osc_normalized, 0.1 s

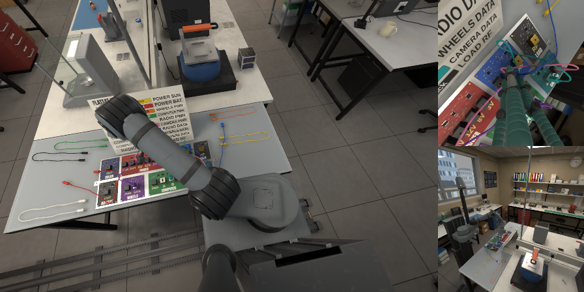R 413 308 931, 4 -47 -88, 3 -88 47, 21. Base. Camera 3 158 1706, 46 -8 -89, -17 -98 0

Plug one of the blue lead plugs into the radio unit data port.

[-0.002, 0.001, -0.017, 0.000, 0.000, 0.000, 0.82, 0.000, 0.000, 0.000]
